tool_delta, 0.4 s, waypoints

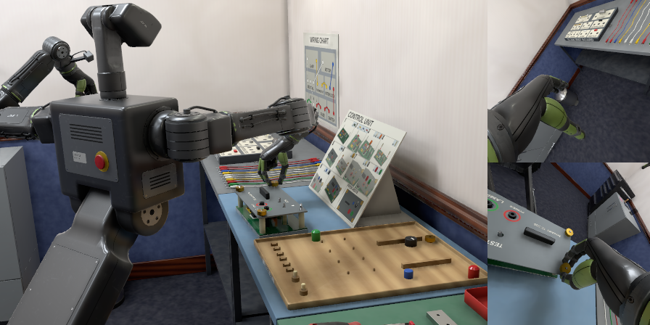R 72 493 1676, 1 100 0, -100 1 -1, 17, tips 15 29 124, 24 62 126, 6 61 125, -11 43 56, -22 42 51. L -535 258 1851, 0 100 -1, -31 -1 -95, 96, tips 15 12 123, 21 -106 124, 4 -106 125, -13 -107 122, -28 -104 102. Base. Camera 579, -1 25 97, 100 5 0

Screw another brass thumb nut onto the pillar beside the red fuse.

R501501503500500539485t502517495i498489496m500494498r500500500l500500500 L500500500 B500500500
